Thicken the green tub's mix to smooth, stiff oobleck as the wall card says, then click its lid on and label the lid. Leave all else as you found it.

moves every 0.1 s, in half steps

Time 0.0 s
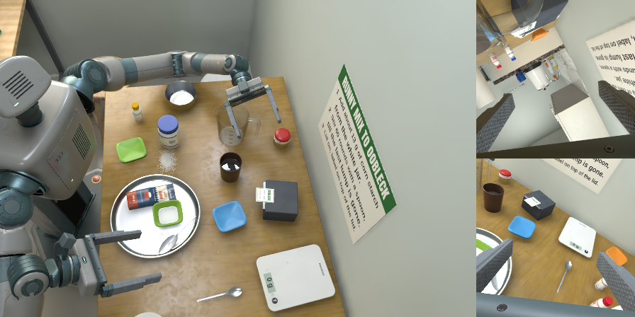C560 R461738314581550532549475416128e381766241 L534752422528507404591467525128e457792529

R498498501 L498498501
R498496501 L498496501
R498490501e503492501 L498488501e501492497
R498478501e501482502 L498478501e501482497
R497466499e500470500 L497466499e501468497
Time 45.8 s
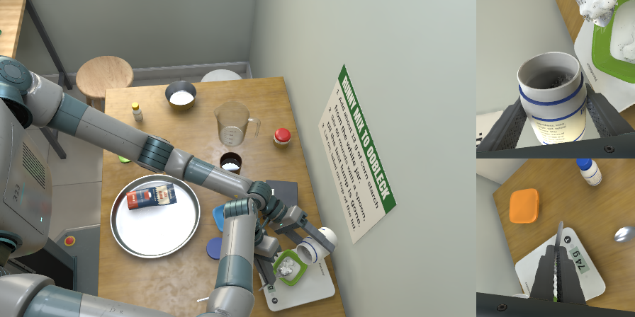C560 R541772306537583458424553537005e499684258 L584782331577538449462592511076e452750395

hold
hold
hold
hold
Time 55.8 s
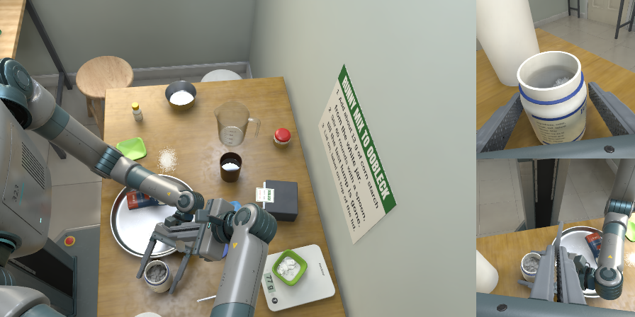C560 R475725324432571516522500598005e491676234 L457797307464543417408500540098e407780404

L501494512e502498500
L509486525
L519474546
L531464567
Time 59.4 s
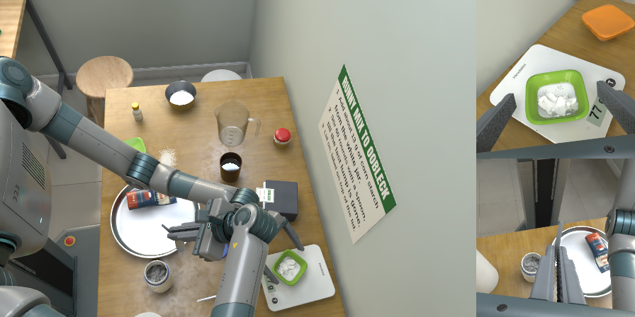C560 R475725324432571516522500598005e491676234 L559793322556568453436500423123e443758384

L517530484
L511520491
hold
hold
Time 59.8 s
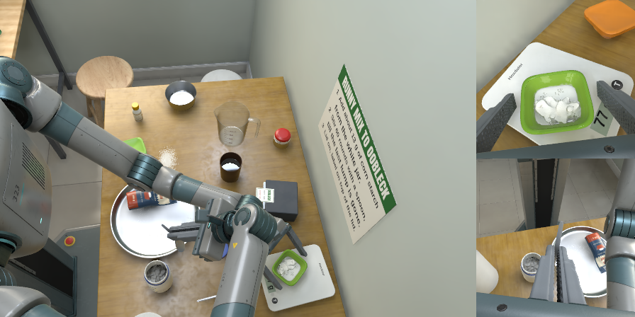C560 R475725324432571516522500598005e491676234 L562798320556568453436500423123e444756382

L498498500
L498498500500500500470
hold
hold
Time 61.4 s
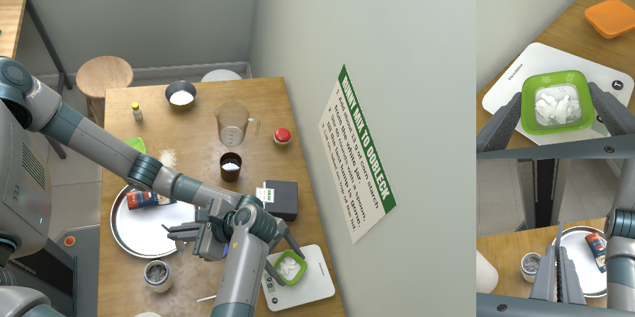C560 R475725324432571516522500598005e491676234 L562798320556568453436500423095e445756382

L496468500
L488448503
L475438509500502500500
L446446519500506500500
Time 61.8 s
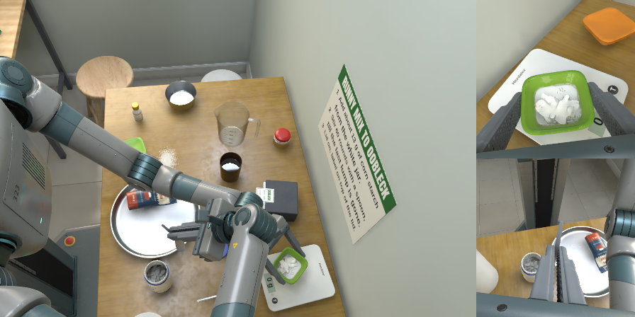C560 R475725324432571516522500598005e491676234 L561791320556568453436500423095e444757383

L417464532500510500500
L392484541500512500500
L376494544500514500500e424564564
L368500545500516500500
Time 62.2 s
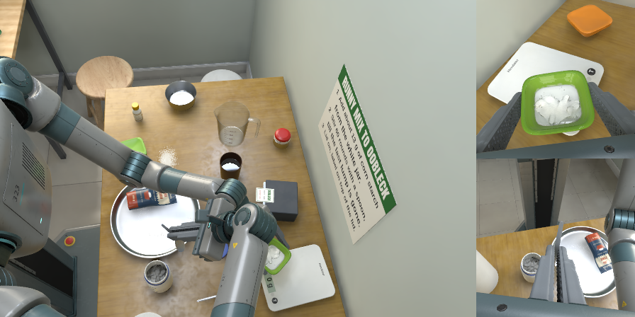C560 R475725324432571516522500598005e491676234 L545786326553568450432500427095e434766391

L366502545500518500500
L364502546498522500500
L362502546500524502500
L360504548500526502500e422532582
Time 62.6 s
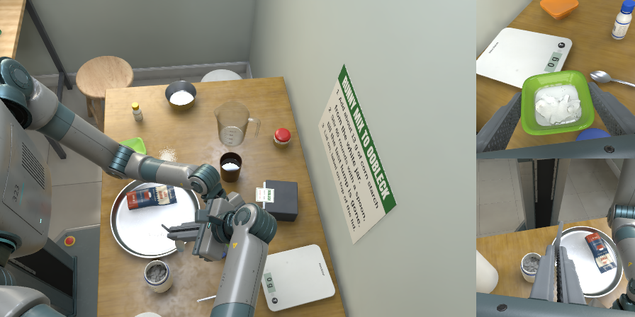C560 R475725324432571516522500598005e491676234 L522787334548568445424501435095e419775403

L360504548500528502500e422526586
R494502505 L358504548498530500500e421520590
R491508511 L358504546498530500500e418514588
R477522530 L358504548500530500500
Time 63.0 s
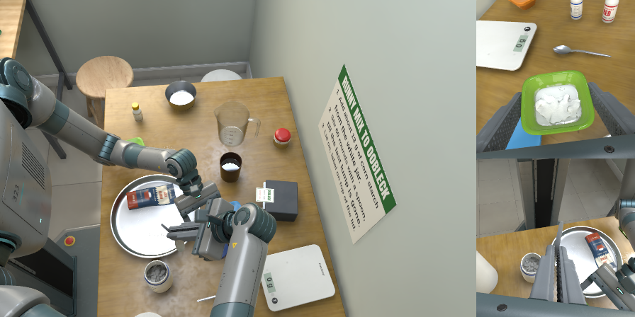C560 R474725324432571516522500598005e491677234 L499787342538568438415501448095e405780417

R463540550 L358502548500530502500
R447558570 L356502550500532502500
R438570585500500498500e527534568 L358502548498532502500
R433578593 L358504548498532500500e412484587
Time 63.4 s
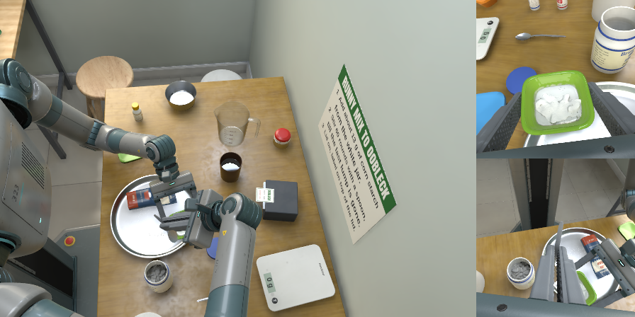C560 R467734335432571515522500598005e494681242 L475788350527569433407501463095e390780432

R429580595 L364506546498530500500e412476581
R429578595 L391514533500524500500e422472562
R429580591 L423530518500516502500
R438574585 L460540506500510502500
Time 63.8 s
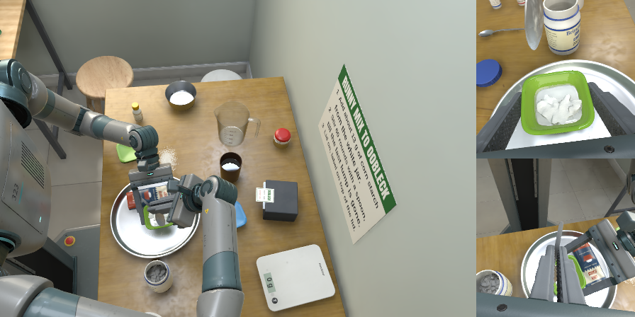C560 R455748351432572515521500598005e499688257 L456791357517569429403501477095e376777443

R447564572 L484546502
R463544550 L496546500
R475524531500502498500 L498544500
R489508513 L498534500
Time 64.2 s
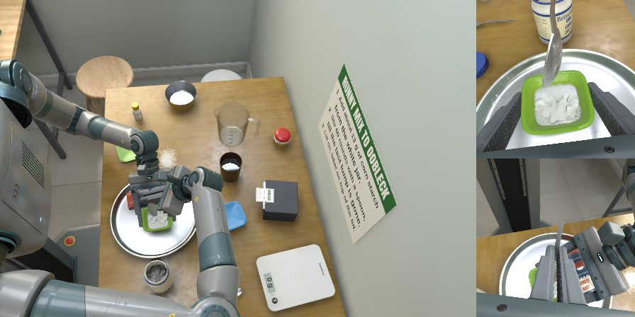C560 R448757361432572515522500598005e500695268 L454799357514568429402500480095e372777443

R494502503 L500524500
hold
L500504498
hold
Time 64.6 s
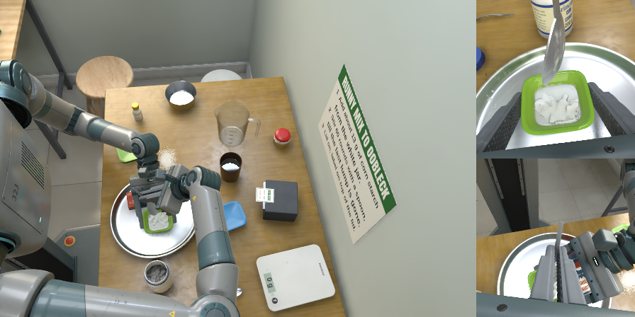C560 R447758362433572515522500597005e500695268 L454802357515569429402500480095e371777443

hold
hold
hold
R500498496 L498500498
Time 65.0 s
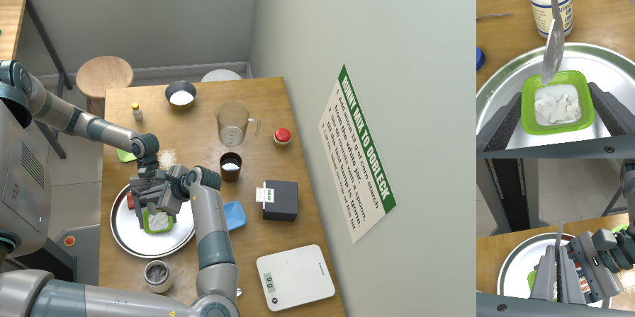C560 R447758362433572515522500597005e500695268 L454802357515569429402500479095e371777443

hold
hold
hold
R498526498
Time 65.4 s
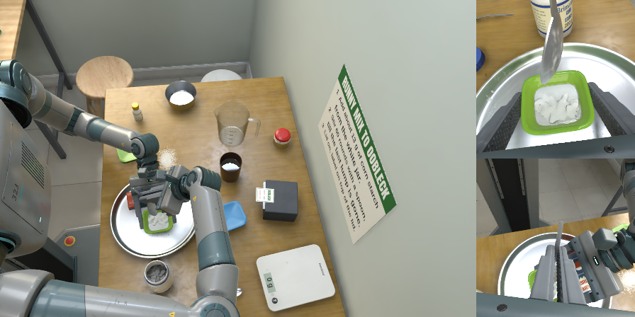C560 R448758362433572515522500597005e500695268 L454802357515569429402500479095e371777443

R498552498
R496574496
R496578496
R496570498
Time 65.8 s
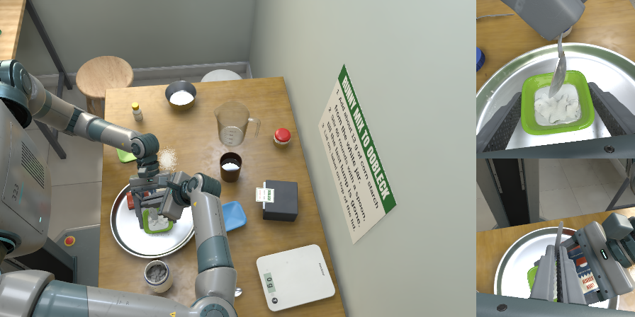C560 R447768361432572515522500597005e499702268 L454802357515568429402500479095e371777443

R498558498
R497542488
R492526483
R483514494
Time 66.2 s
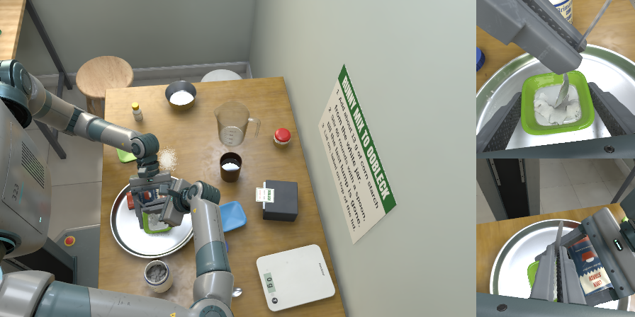C560 R447777360432572515522500597005e497707268 L454802357515568429402500479095e371777443

R479504514
R495500527
R516498524e502498524
R532498503e502494502
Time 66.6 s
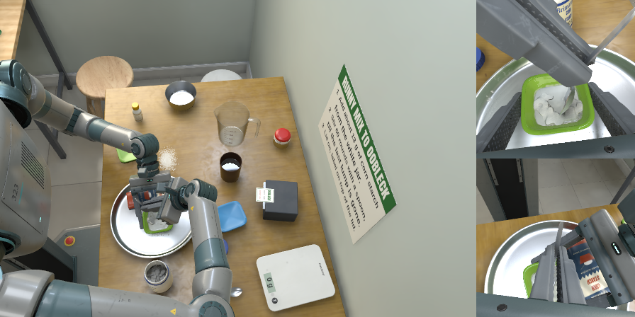C560 R446778363432572515522501598005e497708271 L454802357515568429402500479095e371777443

R532498481e500492482 L500500498
R507498469e499494472
R481498472
R463498496
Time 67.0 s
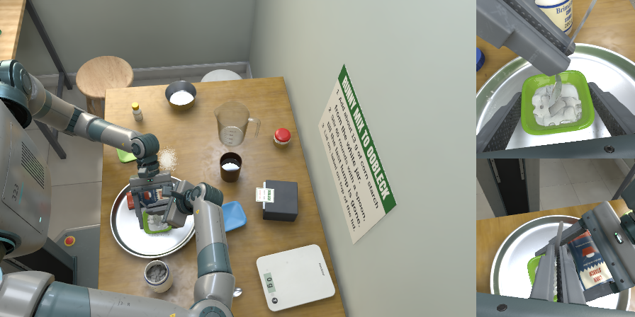C560 R449778360433572516523500597005e497707267 L454802357515568429402500480095e371777443

R466498517
R489498529
R516500524
R534500503
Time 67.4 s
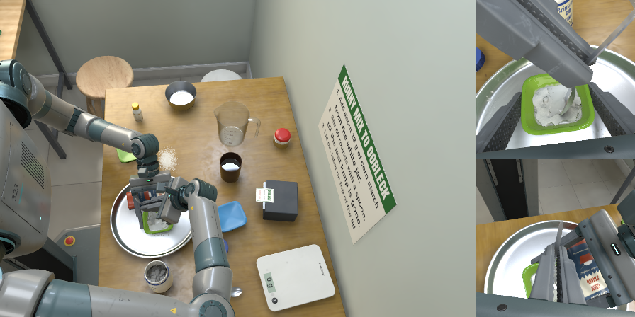C560 R446777363433572515522501598005e498707271 L454802357515568428402500480095e371777442

R532498481
R507498469
R479498472
R461498494
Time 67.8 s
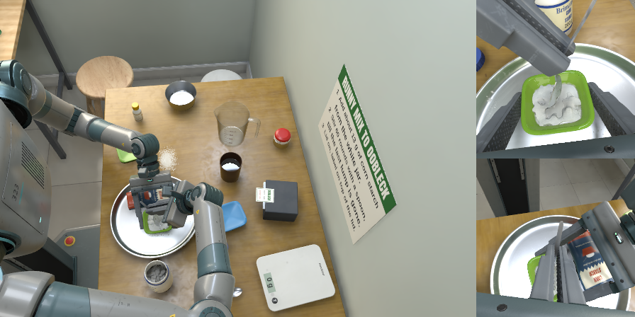C560 R449778360433572516523500597005e497707267 L454802357515568429402500480095e371777443

R464498518
R491498529
R519500526e503498528
R536498502e502492504
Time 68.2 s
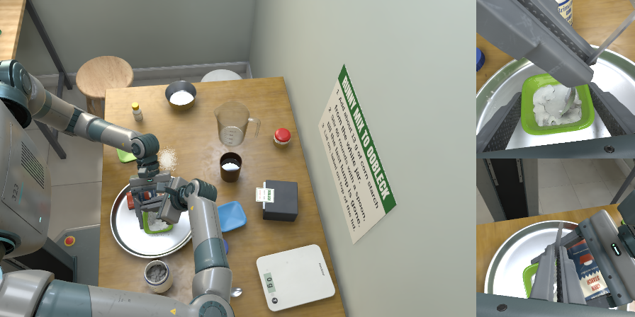C560 R446778363433572515522501598005e497708271 L454802357515568429402500480095e371777442

R534498481
R507498467
R479498472
R459498494
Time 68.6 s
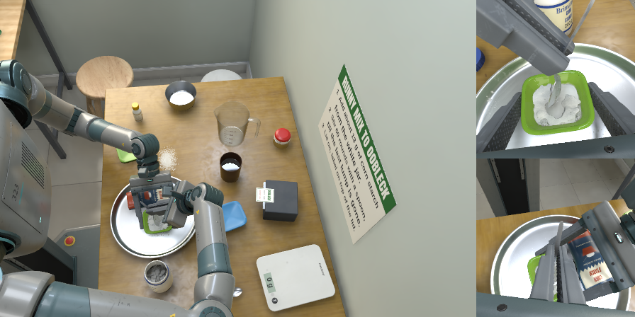C560 R449777360433572516523500597005e497707267 L454802357515568429402500480095e371777443

R462500518
R489500531
R519498528
R539498504
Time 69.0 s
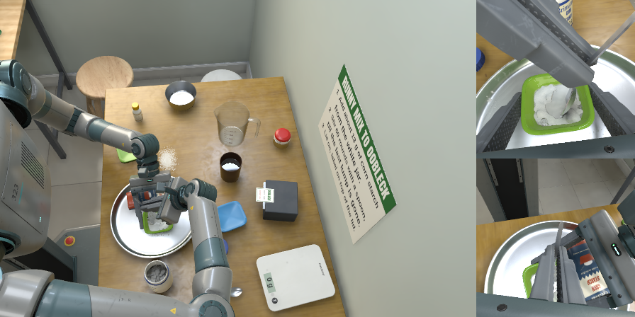C560 R446778363432572515522501598005e497708271 L454802357515568429402500480095e371777442

R536498480
R507498465
R477498470e497498474
R457500494
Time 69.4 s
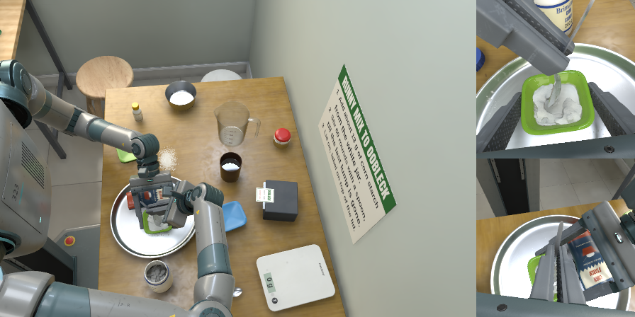C560 R449777360433572516523500597005e497707267 L454802357515569429402500480095e371777443

R462500520
R489498533
R521498528
R538498502
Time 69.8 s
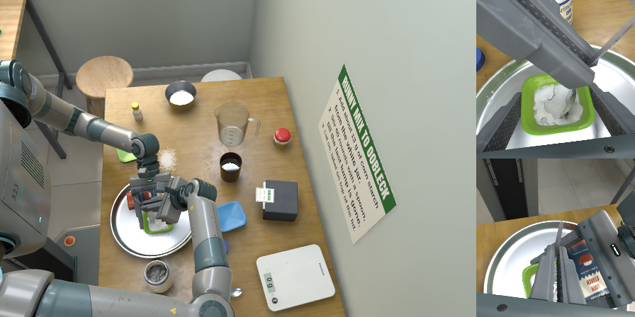C560 R446778363433572515522501598005e497708271 L454802357515568429402500480095e371777442

R536498478e500492480
R509498469e499492472
R481498474e498498478
R472498485e499500490
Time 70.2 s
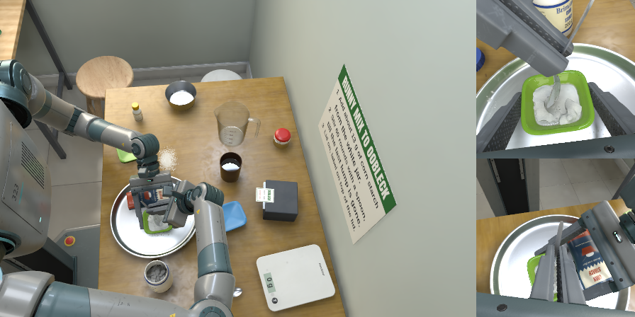C560 R449777360433572516523500597005e497707268 L454802357515569429402500480095e371777442

hold
hold
R498498498500500502500
hold
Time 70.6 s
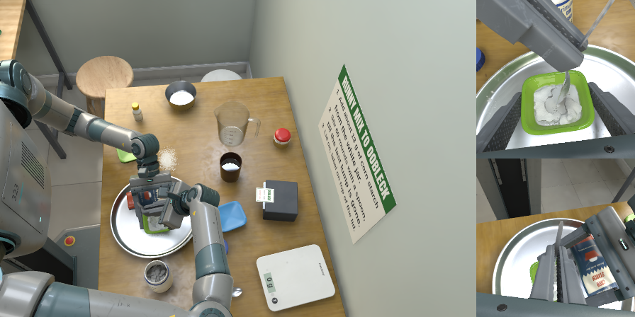C560 R447777359433572515522500597005e497707267 L454802357515568429402500479095e371777442

hold
R498500500
R492500505
R479500516
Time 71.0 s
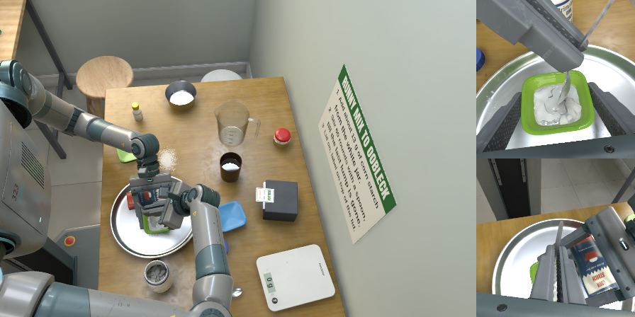C560 R447778359432572515522500597005e497707267 L454802357515568429402500479095e371777442

R478498524
R501498530
R528498519
R542498494
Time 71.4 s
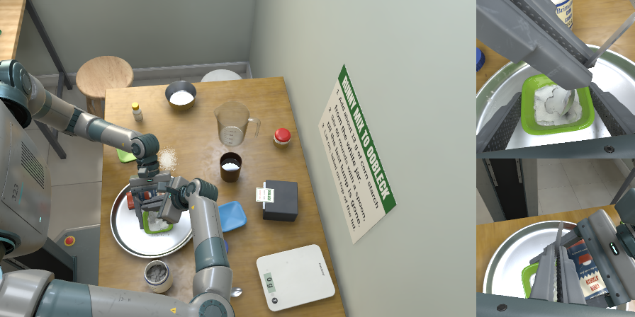C560 R446778364432572515522501597005e497708271 L454802357515568429402500480095e371777442

R529498473
R498498464
R469498475
R454500503e501500508
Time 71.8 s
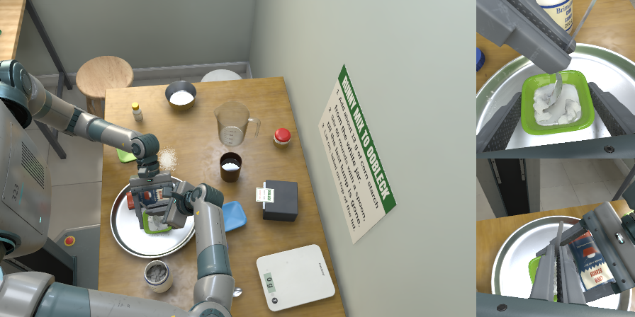C560 R448777359432572516523500597005e497708267 L454802357515569429402500479095e371777443

R466500525
R500498536
R528498523
R544498494
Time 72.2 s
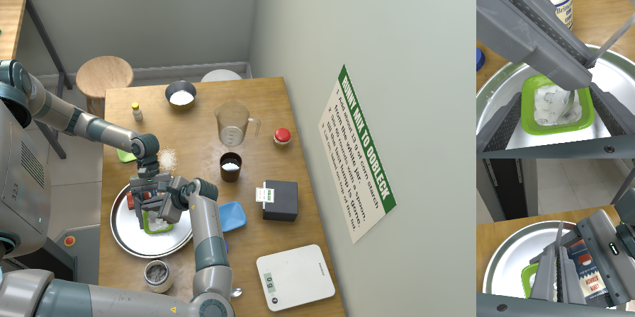C560 R446778364432572515522501597005e497708271 L454802357515568429402500480095e371777442

R531498471
R498498462
R467498475
R452498503
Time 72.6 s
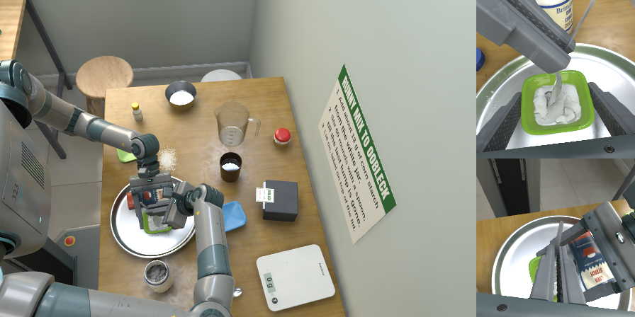C560 R448778359432572516523500597005e497708267 L454802357515569429402500479095e371777442

R464498526
R498498536e504500540
R529500525
R546498495
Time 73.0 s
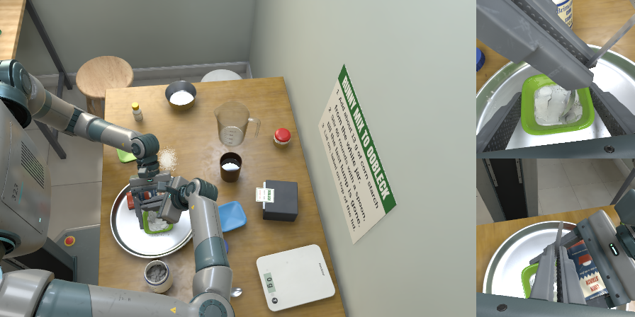C560 R446778364432572515522501598005e497708272 L454802357515568429402500480095e371777442

R533498471
R498498460
R465498473
R450500503
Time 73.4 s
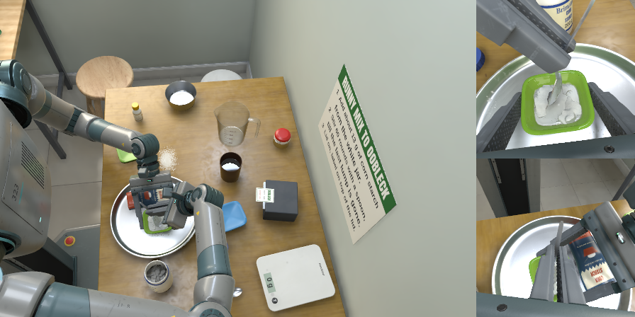C560 R448777359432572516523500597005e497707267 L454802357515569429402500479095e371777442

R465500528
R500498538
R531498525
R546498495e501492494
